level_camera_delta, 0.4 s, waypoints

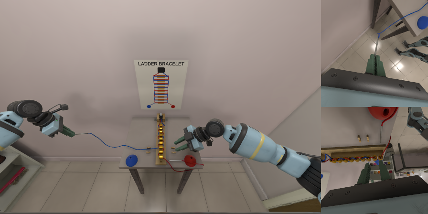R 87 509 293, -70 71 -1, 13 12 -99, 25. L -470 472 341, 25 96 14, 57 -3 -82, 3. Base. Head 0 40. Camera 620, 0 64 77, 100 0 0

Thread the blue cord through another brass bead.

R498500500501500500500 L612504464480470489497
